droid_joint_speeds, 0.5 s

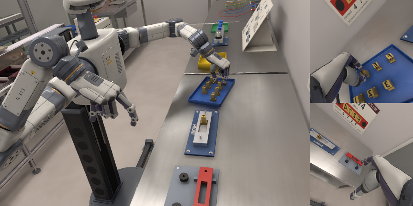R joints -48 78 98 122 96 -102 21, 335 -453 257, 0 0 -100, 100 0 0, 96, tips 15 -12 123, 24 105 124, 6 106 125, -10 40 66, -21 39 60. L joints 84 51 -84 113 59 -68 52, 567 163 47, 0 0 -100, -97 25 0, 4, tips 15 -31 124, 16 -57 125, 7 -44 67, -9 -40 59, -21 -39 53. Torso joints 650. Base. Camera 639 -942 612, -30 81 -51, 95 27 -14

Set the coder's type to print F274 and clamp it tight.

[-0.01, -0.01, -0.01, 0.00, -0.01, 0.01, -0.01, 0.00, 0.000, 0.000, 0.000, 0.000, 0.000, 0.000, 0.000, 0.000, 0.000, 0.000, 0.000, 0.000, 0.000, 0.000, 0.000, 0.21, -0.24, 0.06, -0.01, 0.12, -0.29, 0.21, 1.00, 0.000, 0.000, 0.000, 0.000, 0.000, 0.000, 0.000, -0.002, -0.007, -0.002, -0.002, -0.003, -0.001, -0.004, -0.004, 0.003, 0.000, 0.000, 0.000]
